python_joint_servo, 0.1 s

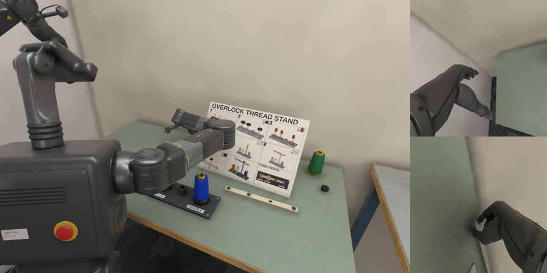R joints 100 48 -93 83 38 -75 39, 673 -403 754, -4 -56 -83, 100 -9 1, 4, tips 15 32 124, 16 58 125, 7 44 68, -10 40 60, -21 39 55. L joints 149 29 -80 78 -86 104 -129, 517 134 1180, 0 0 -100, -100 0 0, 96, tips 15 12 123, 21 -106 124, 4 -106 125, -13 -107 122, -28 -104 102. Torso joints 125. Base. Camera -381 -319 1333, 88 -9 -47, -9 -100 1
right.servo_j([1.742, 0.834, -1.626, 1.444, 0.661, -1.311, 0.678])
right.gripper.move(0.004)
right.move_thumb(0.015, 0.032, 0.124)
right.move_index(0.016, 0.058, 0.125)
right.move_middle(0.007, 0.044, 0.068)
right.move_ring(-0.010, 0.040, 0.060)
right.move_little(-0.021, 0.039, 0.055)
left.servo_j([2.603, 0.503, -1.404, 1.370, -1.506, 1.816, -2.258])
left.gripper.move(0.096)
left.move_thumb(0.015, 0.012, 0.123)
left.move_index(0.021, -0.106, 0.124)
left.move_middle(0.004, -0.106, 0.125)
left.move_ring(-0.013, -0.107, 0.122)
left.move_little(-0.028, -0.104, 0.102)
torso.move(0.125)
base.move(0.000, 0.000, 0.000)

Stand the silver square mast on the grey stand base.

right.servo_j([1.766, 0.781, -1.649, 1.423, 0.684, -1.315, 0.680])
right.gripper.move(0.000)
right.move_thumb(0.016, 0.040, 0.122)
right.move_index(0.017, 0.051, 0.123)
right.move_middle(0.007, 0.044, 0.066)
right.move_ring(-0.010, 0.040, 0.058)
right.move_little(-0.021, 0.039, 0.054)
left.servo_j([2.606, 0.502, -1.403, 1.368, -1.506, 1.818, -2.259])
